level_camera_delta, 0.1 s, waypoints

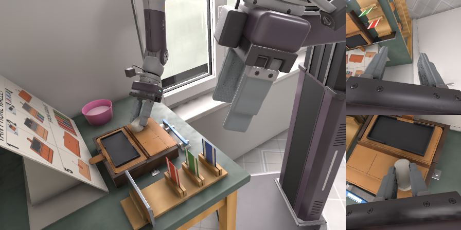R -163 431 626, -34 71 -61, -88 0 48, 27. L 55 176 268, -33 94 -1, 5 0 -100, 59. Base. Camera 499, -7 56 83, 99 12 0

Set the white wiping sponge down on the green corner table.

R492484520501500500499 L500500500500500500500 B500500500
